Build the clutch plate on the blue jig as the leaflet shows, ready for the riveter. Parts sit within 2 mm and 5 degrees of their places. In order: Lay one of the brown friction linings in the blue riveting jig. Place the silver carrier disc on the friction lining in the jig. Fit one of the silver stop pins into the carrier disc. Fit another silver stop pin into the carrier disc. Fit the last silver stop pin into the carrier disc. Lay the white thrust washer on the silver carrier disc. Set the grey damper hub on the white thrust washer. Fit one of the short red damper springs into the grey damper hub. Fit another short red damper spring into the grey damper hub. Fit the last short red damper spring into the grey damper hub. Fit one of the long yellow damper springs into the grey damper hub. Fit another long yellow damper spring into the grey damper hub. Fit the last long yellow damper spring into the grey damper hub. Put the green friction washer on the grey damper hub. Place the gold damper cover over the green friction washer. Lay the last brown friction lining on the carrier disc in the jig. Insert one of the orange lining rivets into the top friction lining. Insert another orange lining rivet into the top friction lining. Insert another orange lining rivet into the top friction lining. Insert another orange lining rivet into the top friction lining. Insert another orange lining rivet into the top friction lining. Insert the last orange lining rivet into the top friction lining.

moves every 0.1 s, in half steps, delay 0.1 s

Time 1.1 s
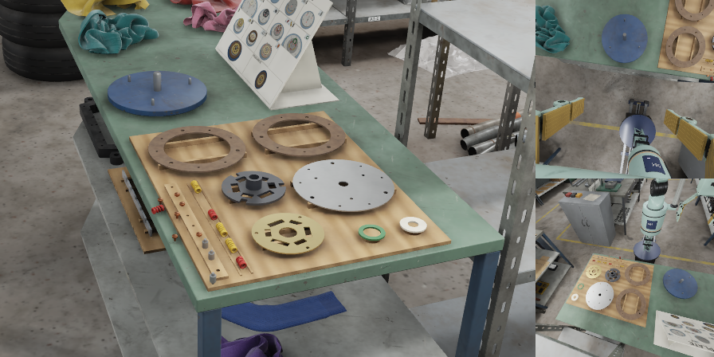C529 R374641715500600500537500407176e305492645

hold
B501500497
B505500488
B510500475
B515500461
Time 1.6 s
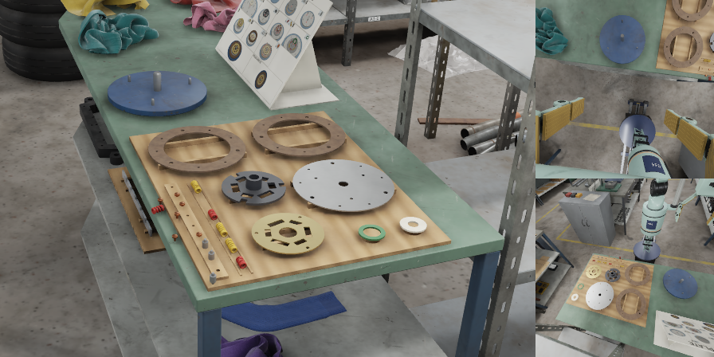C529 R379641712501600500534500406176e308492644

B520501449
B524502440
B527502432
B530504425
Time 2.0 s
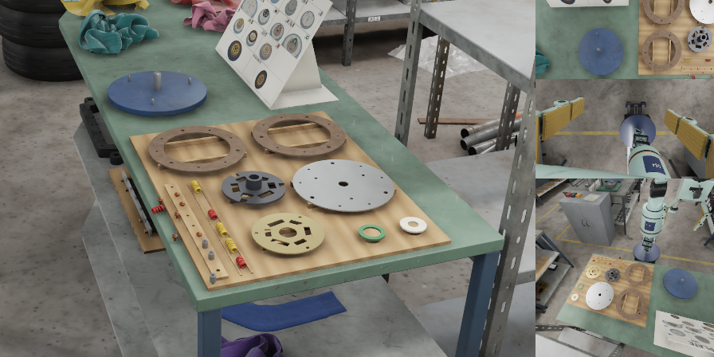C529 R405641694500600500518500402176e324492638

B531506421
B532508419
B531510419
B529511421
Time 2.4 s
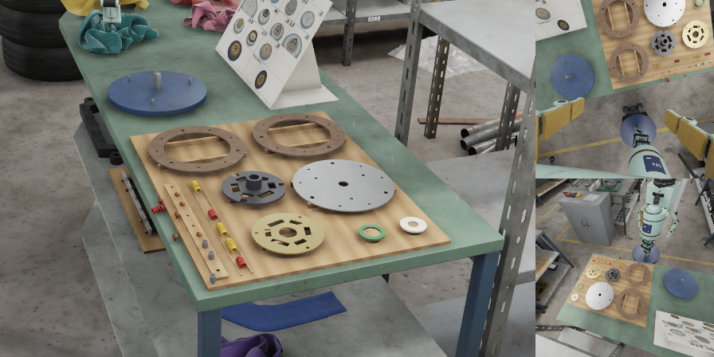C529 R431641669499600501498501400176e338492632

B527512427
B523512434
B520511442
B515510453
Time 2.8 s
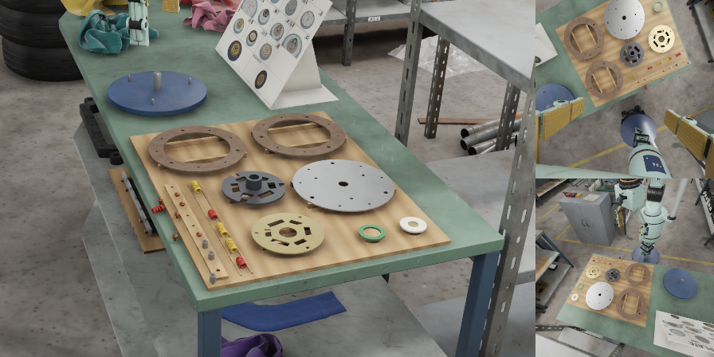C529 R452642641499600501477501403176e353492622

B511508465
B506505478
B502502490
hold
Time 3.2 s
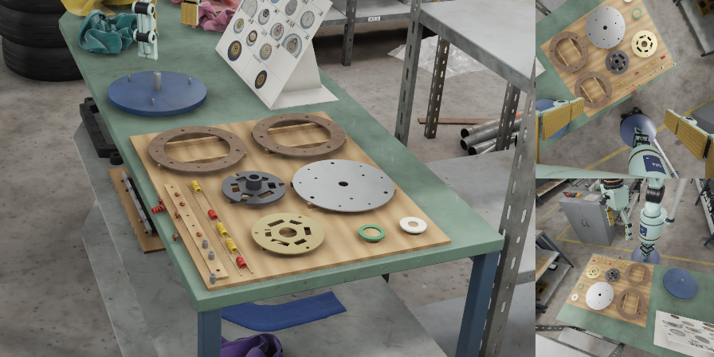C529 R458642627500600501469501405176e360492617

hold
hold
hold
hold
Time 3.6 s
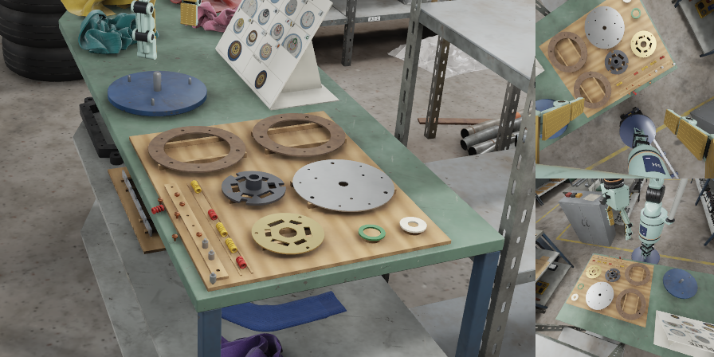C529 R458641628500600500469500405176e360492617

R507500504500496500500
R515500507500490500500
R528502514500482500500
R539502520500474500500
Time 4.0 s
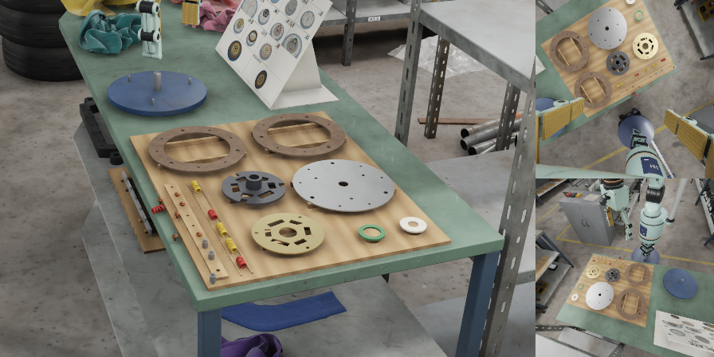C529 R460641629500600500473500404176e361493618

R550502524500468500500
R556502527500464500500
R556502527500464498500
R556502527500464498500
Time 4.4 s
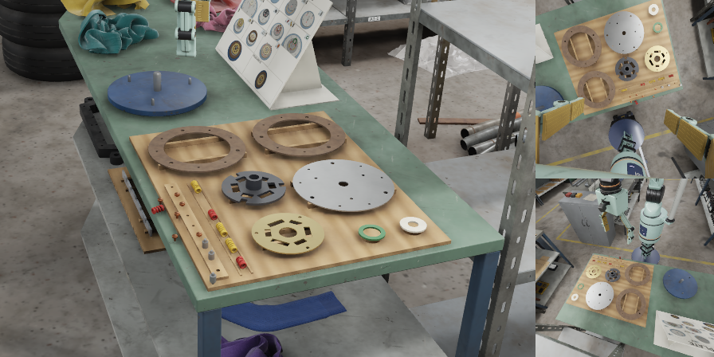C529 R470642634499600500497500400176e369496620

R556502525500466498500
R556502525500466498500
R552502525502466498500
R546500523502470498500
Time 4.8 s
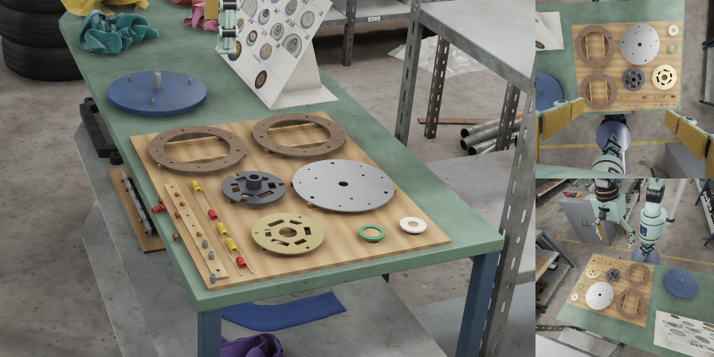C529 R482642639499600499522500403176e378501623

R533502517500478498500
R520502510501488496500
R509500504501494496500
hold
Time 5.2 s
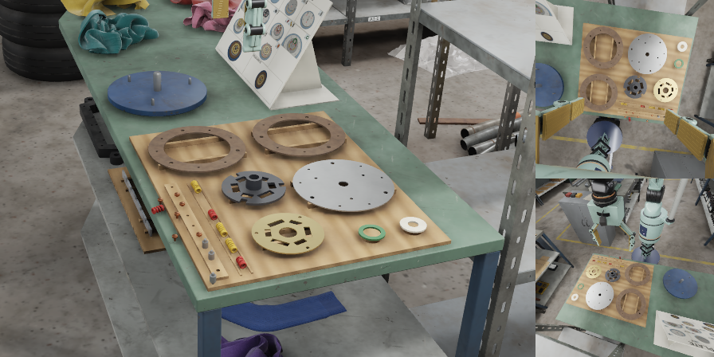C529 R488642642499600500536500407176e384505625

hold
hold
hold
hold
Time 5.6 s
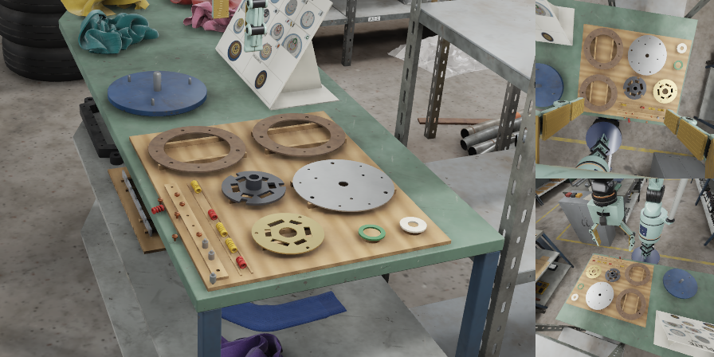C529 R488642642500600500536500407176e384505625

R504508511500500500460
R509518524500500500460
R519536547500500500460
R524550564500500500460
R529562579500500500460
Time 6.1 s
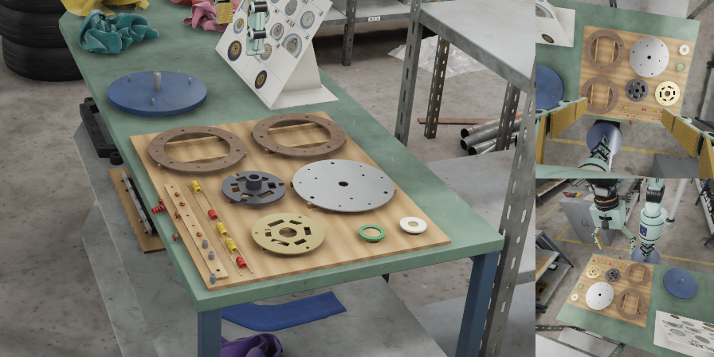C529 R490646647500600500536500407159e387507628

R530566583500500500460
R534568586500500498460
R532568588503500496460
R532568586503500496460
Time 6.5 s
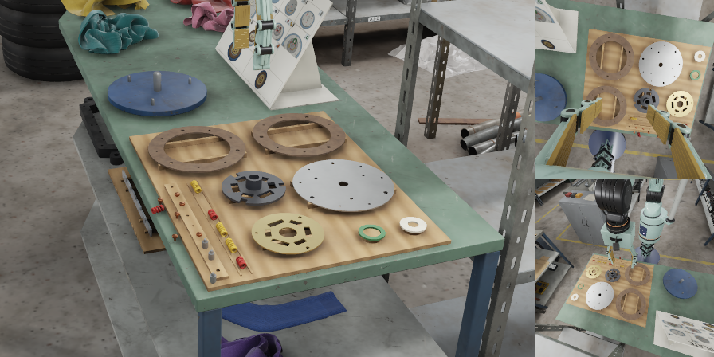C529 R497661666499600499536499407094e401519640

R532566586503500496460
R534568586503500496473
R533568588
R533568588
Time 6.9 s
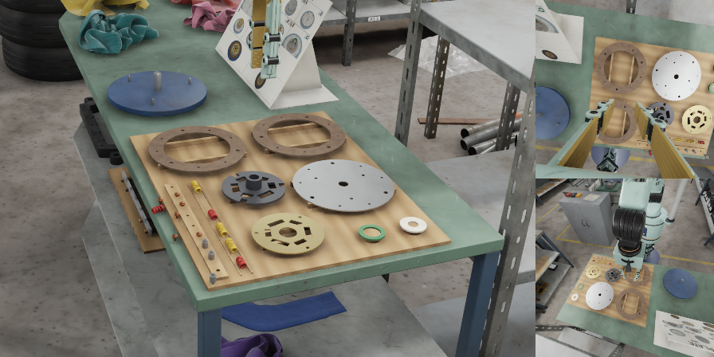C529 R503673681499600499536499407045e408528649

R534568586
R534566586
R534566586
R530566583
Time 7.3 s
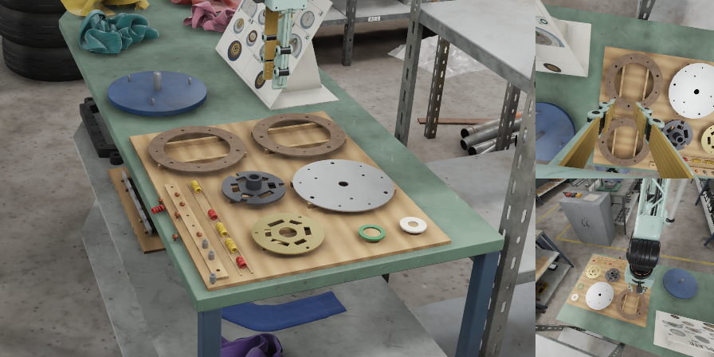C529 R511688701499600499536499407045e419546664

R528564575
R521564557
R515564538
R507554516
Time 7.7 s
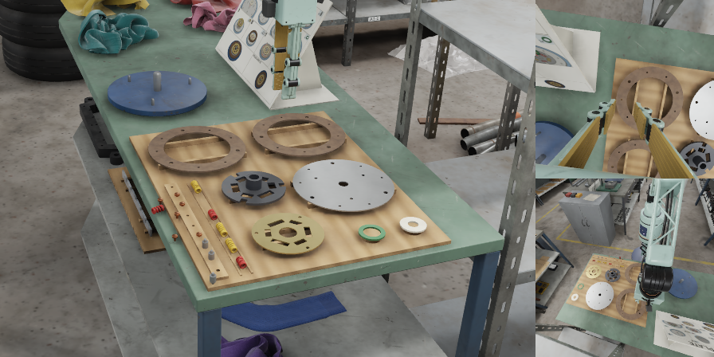C529 R515700714499600499536499407045e424556671

R505540505
R500520500
hold
hold
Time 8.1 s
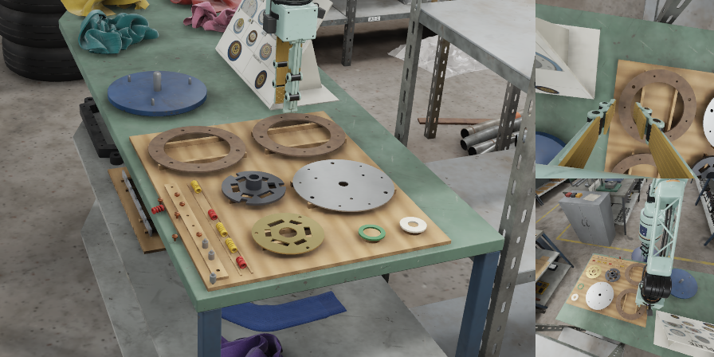C529 R516709717500600499536500407045e427562673

hold
hold
hold
R500508498
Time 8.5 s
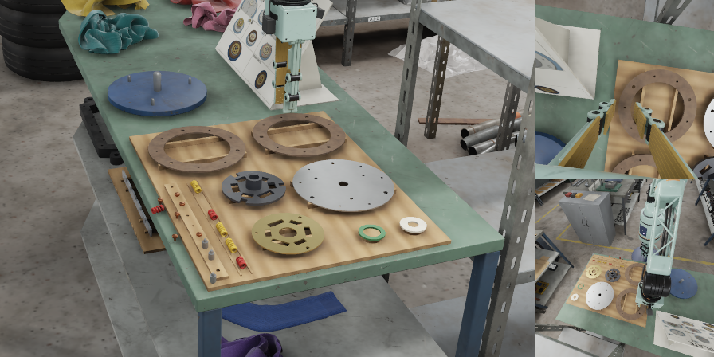C529 R516709717500600500536500407045e426561673

R500518498
R500528498
R500532500
R500528500
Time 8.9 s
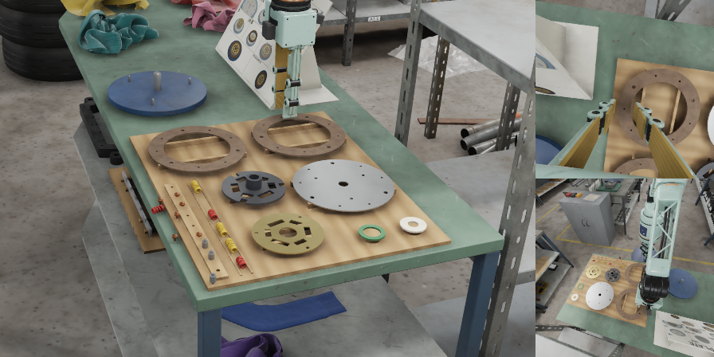C529 R516712716500600500536500407045e427562673

R500520500
hold
hold
R500500500
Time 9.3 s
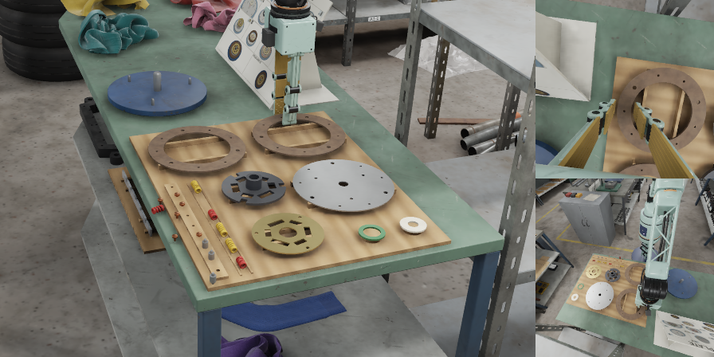C529 R516716716500600500536500407045e428565674

hold
R500500500500500500460
R500500500500500500460
R500500500500500500460
R500500500500500500460
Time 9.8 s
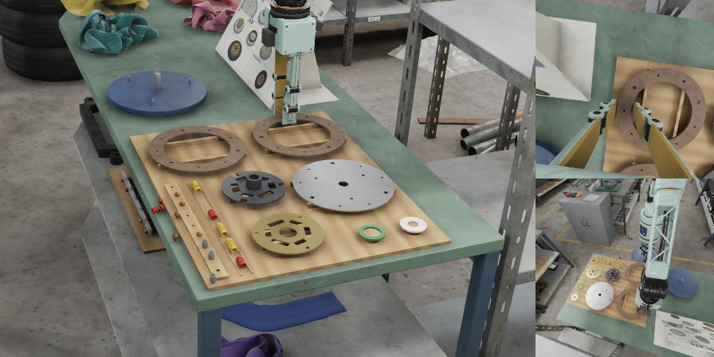C529 R516716716500600500536500407036e428565674

R500500500500500500490
R500500500500500500490
R500500500500500500490
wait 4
R500486500
R498470502
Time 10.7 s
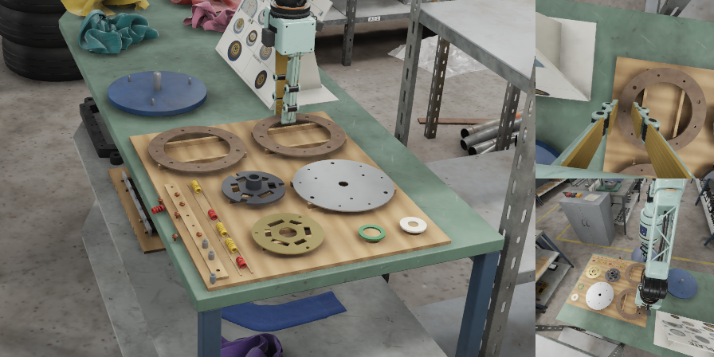C529 R516716716500600500536500407033e428565674

R491448506500502500500
R481438515500506500500
R464440529498512502500
R447456542498518502500
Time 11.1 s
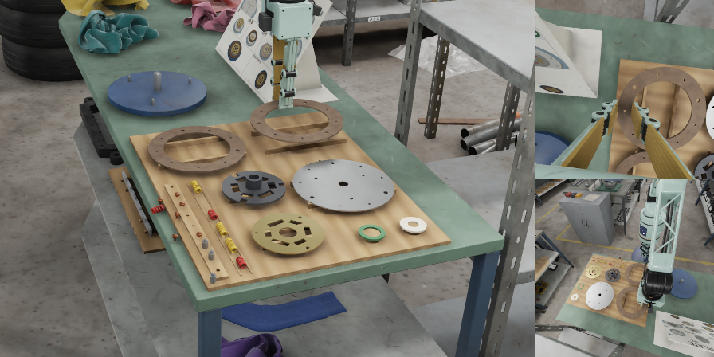C529 R514705718501600501533501406033e425558673

R430476557498522502500
R418488563500526502500
R411492570500528502500
R409494570500528502500
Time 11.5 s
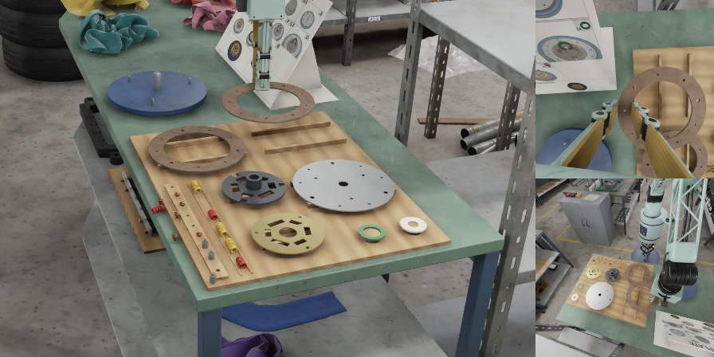C529 R499701730501600500516500401033e416550678

R411492570500528502500
R411492568502528502500
R413492568502528502500
R411492568502528502500
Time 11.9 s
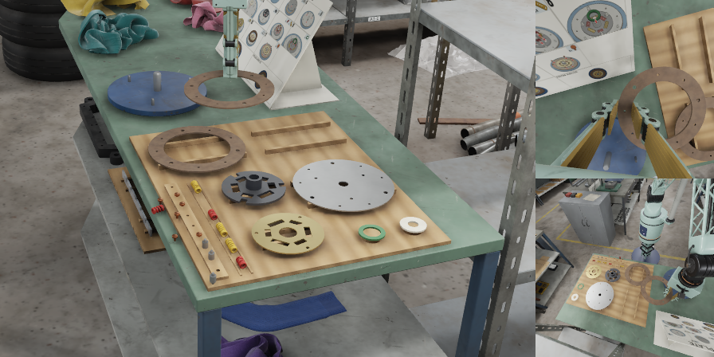C529 R480700744501600501495501400033e405544687

R411492568502530502500
R413494570502530502500
R413492568500528502500
R415494567500526502500
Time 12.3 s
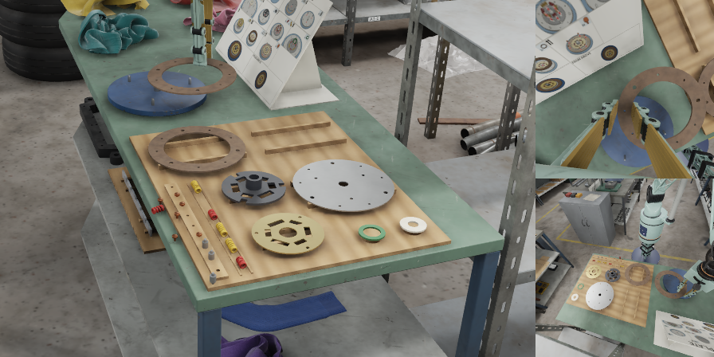C529 R462698759502600501473502404033e394540695

R426504557502522502500
R440518545502518502500
R462538529501512504500
R478552518501508504500
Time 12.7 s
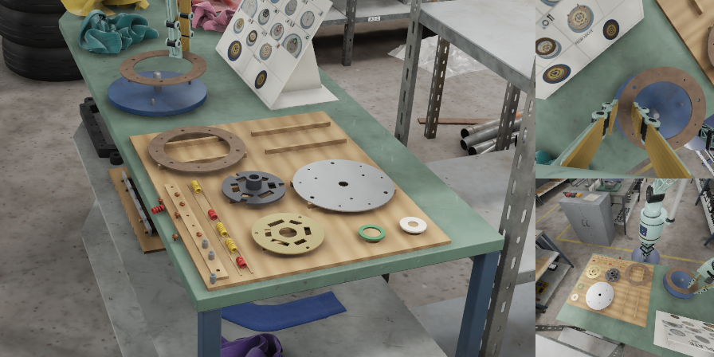C529 R448700770502600501459502409033e385539702

R493552507
R498538502
R500518500
hold
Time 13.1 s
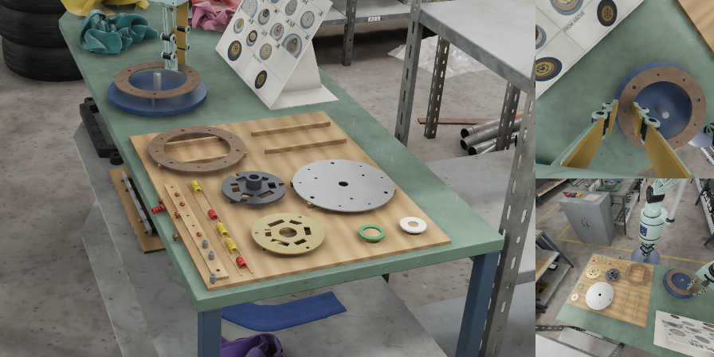C529 R446709771500600502457502410033e387544706

hold
R500500498498500500500
hold
R500500500
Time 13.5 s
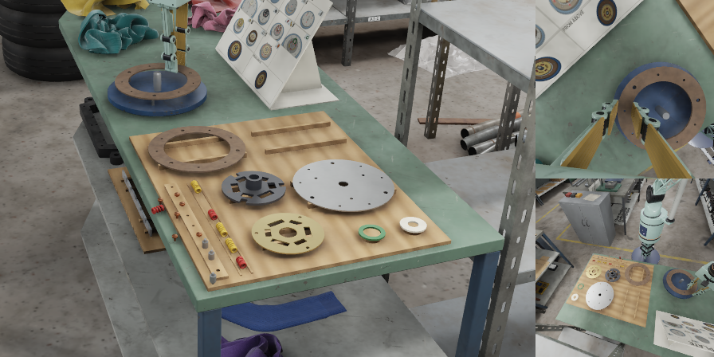C529 R446710771501600501457502410033e387544706

hold
hold
hold
R500506500498502502500
R500514498497504504500
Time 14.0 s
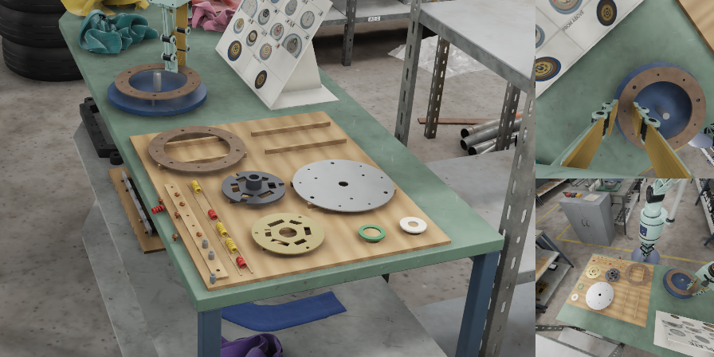C529 R446710771501600501456501410033e387544707

R500522498
R500520498
R500518500
R500514500
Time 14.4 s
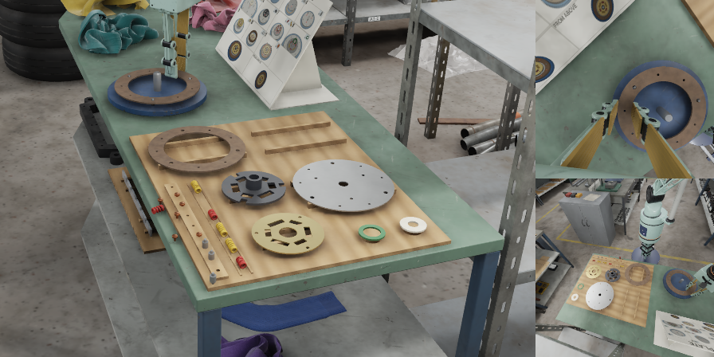C529 R446714771499600500455500411033e389548708

R500508500
hold
hold
hold
R500500500498500502500
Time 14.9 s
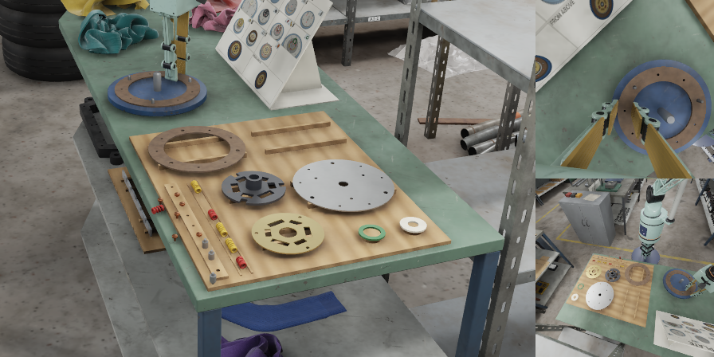C529 R446715771499600500455500411033e390548708

hold
hold
R500498500
hold
hold
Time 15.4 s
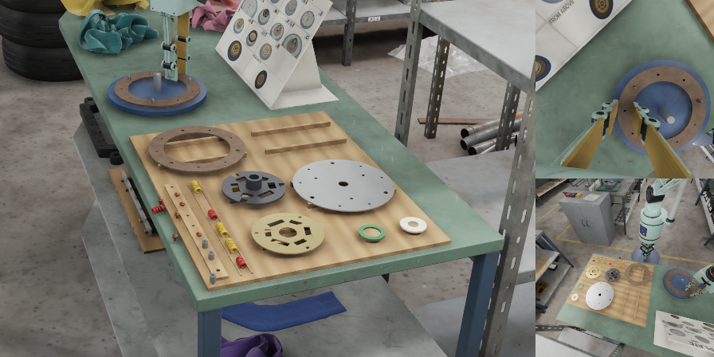C529 R446715771499600500455499411033e390549709

R500500500500500500510
R500500500500500500509
hold
hold
hold
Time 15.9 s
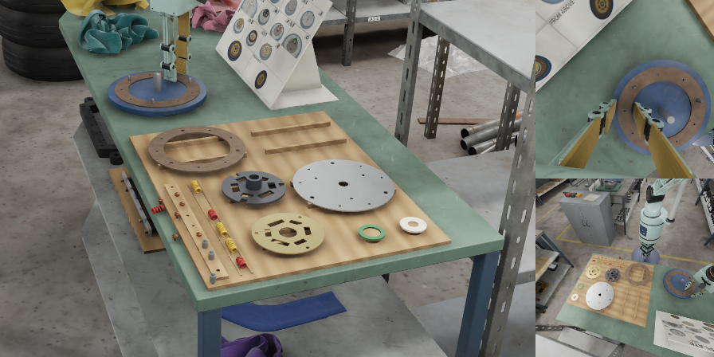C529 R446715771499600500455499411042e390549709

hold
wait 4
R500484500
R502466498
R506440489502500498500
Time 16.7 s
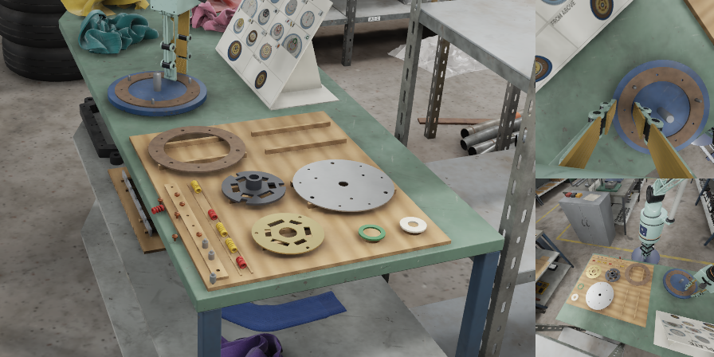C529 R446713771499600500455499411042e390548708

R514430478502498498500
R526432462505496497500
R539450447505492497500
R551474427507490495500
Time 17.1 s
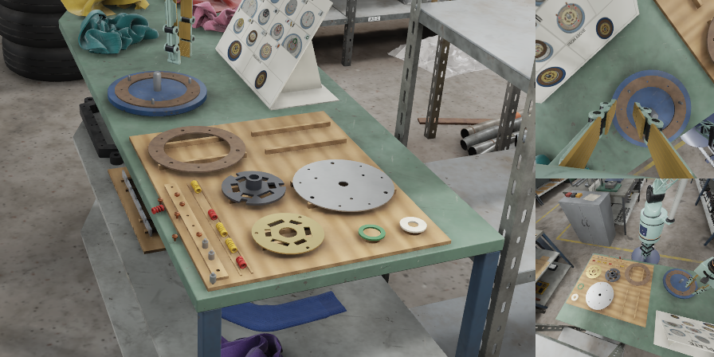C529 R450700766501600503457503410042e387539701

R560488414509490496500
R564498405511488494500
R568502403511488494500
R568502403512488492500
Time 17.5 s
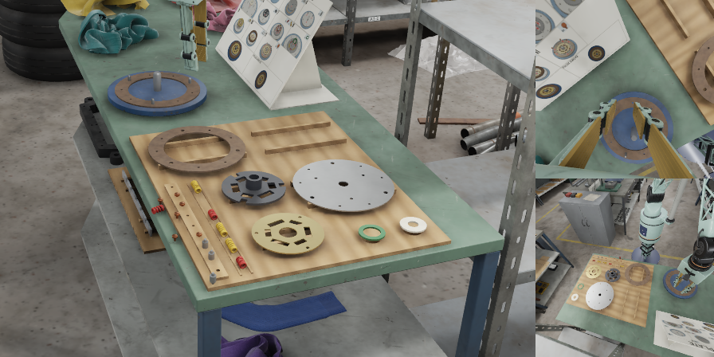C529 R462698748504599510465511407042e392532688

R568504403510488492500
R566504403510488492500
R567502401511488494500
R568502401511488494500
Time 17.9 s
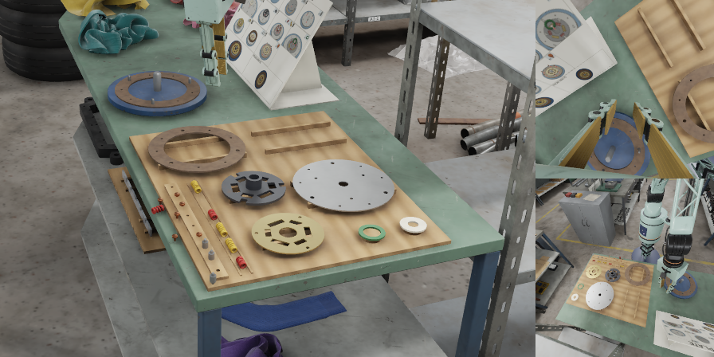C529 R476699728508598519474521406042e399530672

R568502403511488494500
R568504403511488494500
R568504401511488494500
R566504403513488494500
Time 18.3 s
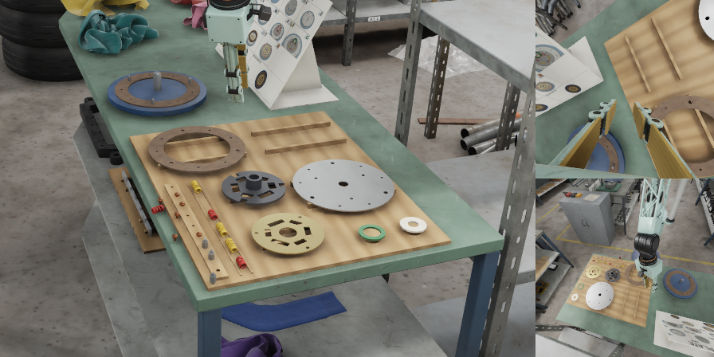C529 R490699708509595529484530406042e408530656

R566504403513488494500
R568504403513488494500
R568502403513486494500
R568502403513486496500
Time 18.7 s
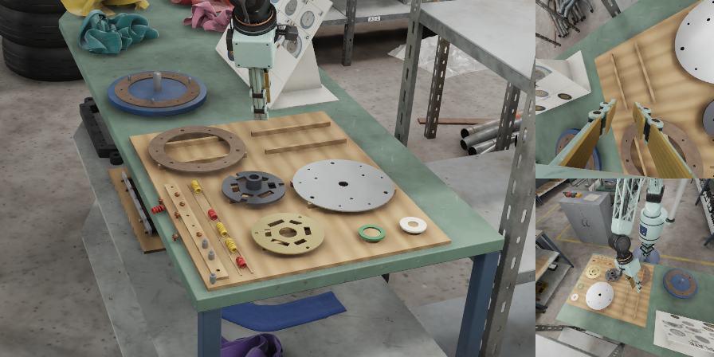C529 R504700688509592539494539408042e417534640

R566504403513488496500
R568504403513488496500
R566504403515488497500
R568504403515488497500
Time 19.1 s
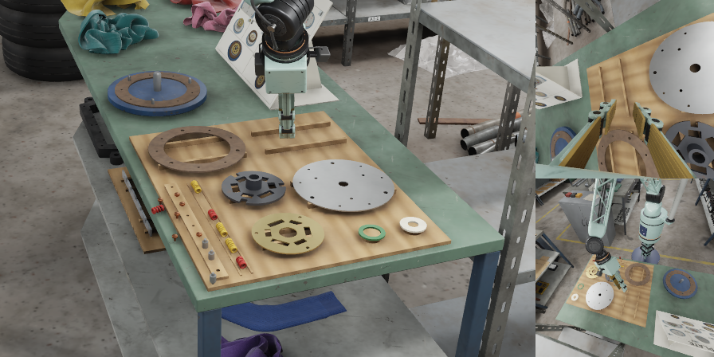C529 R518700667506588547504547412042e427542623

R568504403515488497500
R568504403515488497500
R568506403515488497500
R568506403515488497500
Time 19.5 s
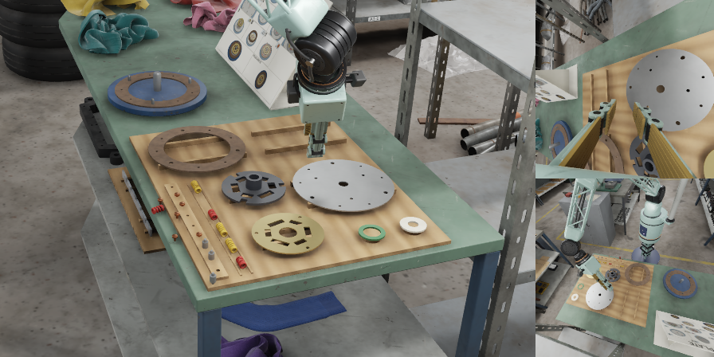C529 R533701645501582557513557419042e439559603

R568504403515488497500
R568504403515488497500
R565506407517488497500
R562508414516490499500
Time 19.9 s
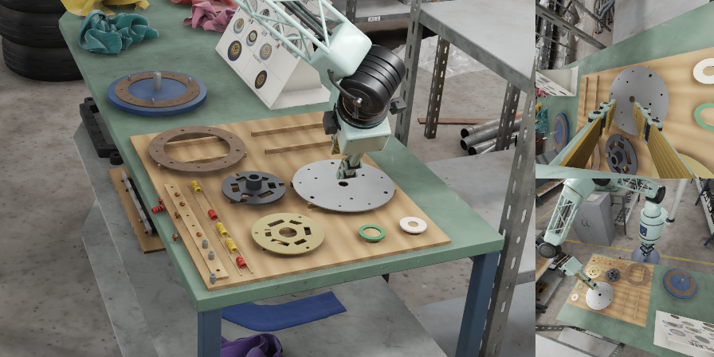C529 R545701627496577563521563425042e446574591

R556512421515492499500
R542524443511494498500
R528538463509496498500
R515544485
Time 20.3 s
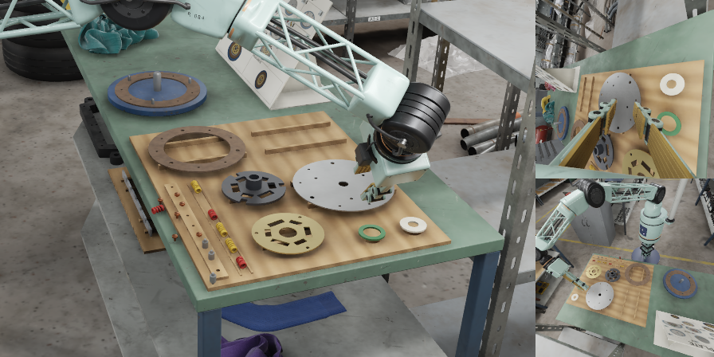C529 R555704612491572568526568431042e454599579

R507540493
R502526502502502498500
hold
hold
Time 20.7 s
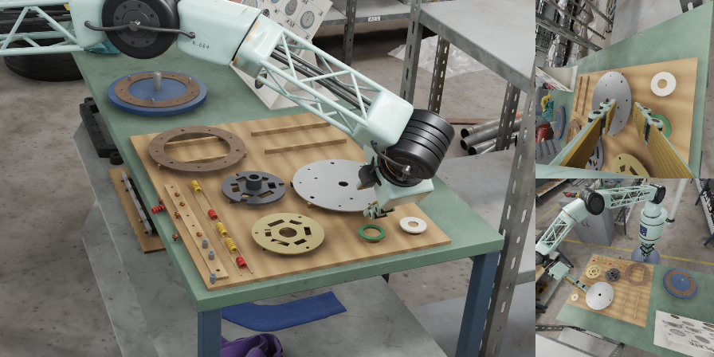C529 R556711610491571570526570433042e456610576

hold
R502500500
hold
hold
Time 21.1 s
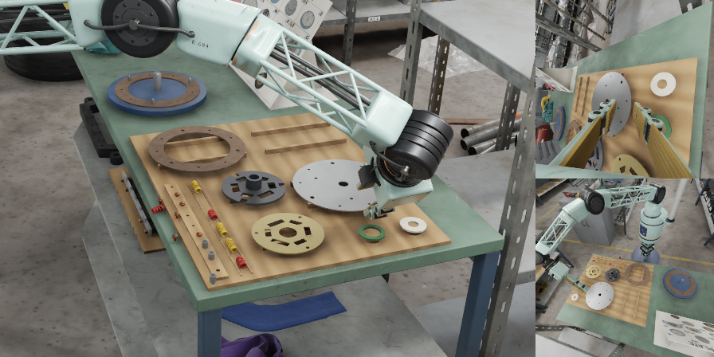C529 R557711611492571570526569433042e456610576

R500514502500500500482
R500526502
R496530509
R493520517502500500500
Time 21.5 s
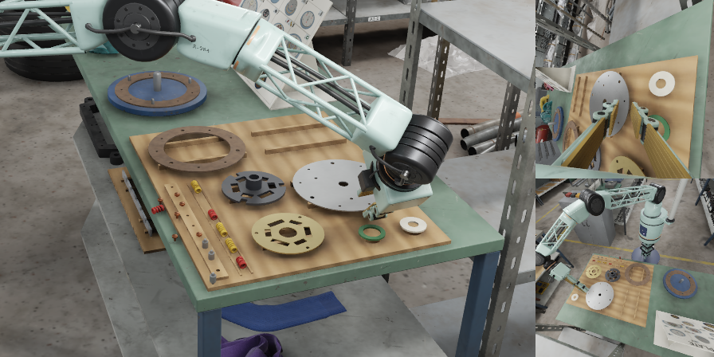C529 R557714611492571570526569433025e456611576

R491508523505500503500
R492500519509500504500
R492494521515500507500
R491490523521500508500
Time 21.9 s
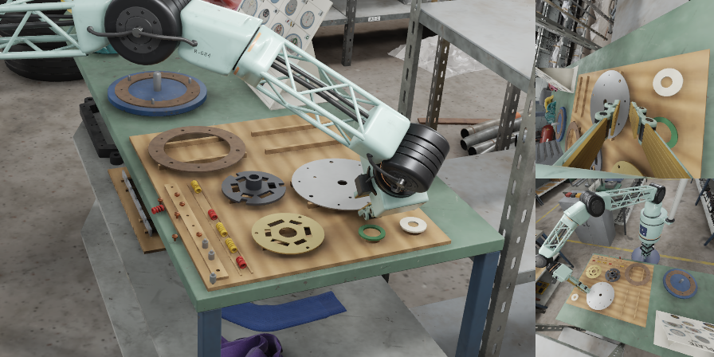C529 R555715615490567573525573436025e457613577

R494492521523500509500
R492492521523500509500
R492492521523500509500
R491494525523500509500
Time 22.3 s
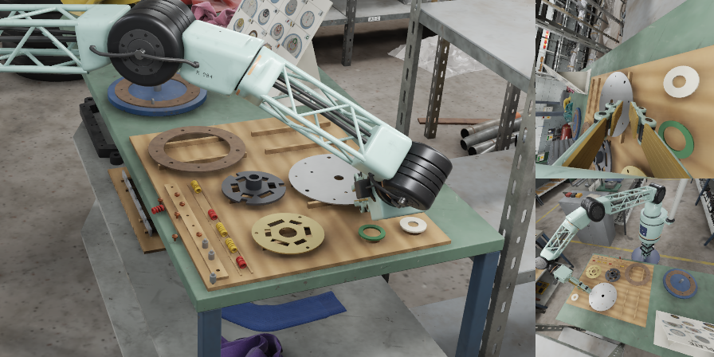C529 R554713619487557581520582446023e458621575

R488496528525500509500
R488496532525500507500
R484498540521500506500
R481500545515500505500
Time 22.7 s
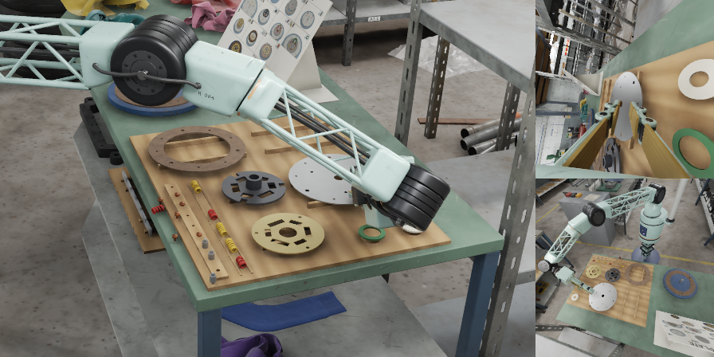C529 R551712625484544589516590459024e458629575

R484498542509500504500
R488500530
R492500521
R492500519
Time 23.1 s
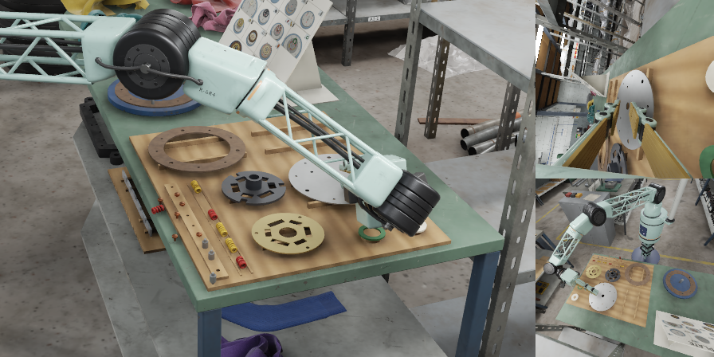C529 R548712633483538591514592464024e459628577

R493502517
R492500519
R492498519500500500500
R494500519
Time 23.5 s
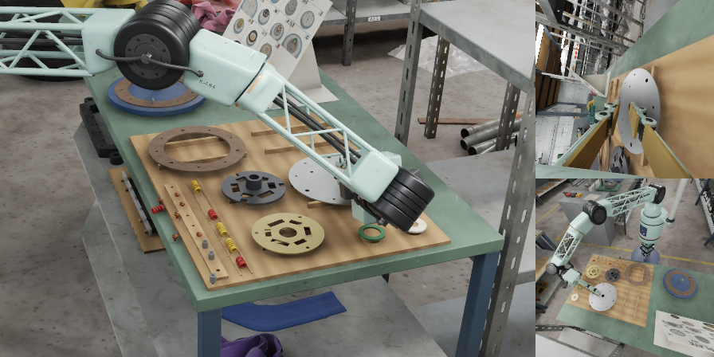C529 R547712636483538591514592464024e459624579

R493502517
R493500517
R493500515502500500500
R495500513
